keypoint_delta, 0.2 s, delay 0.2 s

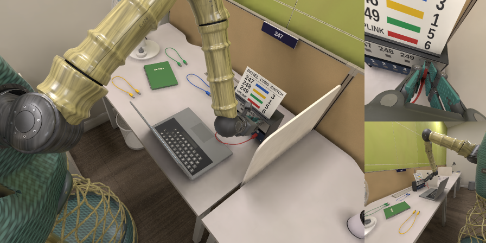R 309 757 602, 65 59 49, 60 0 -80, 13. Base. Camera 895, 1 78 63, 100 -1 0

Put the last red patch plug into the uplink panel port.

R499508500513485500505485510 B500500500
